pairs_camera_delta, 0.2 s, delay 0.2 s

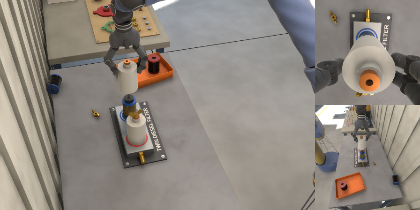R -116 -140 1421, 0 72 70, 97 -18 18, 66, tips 0 -44 176, 15 44 178, -15 44 178. Base. Camera 1164, 1 -72 -70

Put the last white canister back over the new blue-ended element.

position x=-2 y=+29 z=+28 grip=-15 thumb thumb_x=+0 thumb_y=+20 thumb_z=-5 index index_x=+0 index_y=-17 index_z=-3 middle middle_x=+0 middle_y=-17 middle_z=-3 | base forward=+0 left=+0 turn_left=+0.0
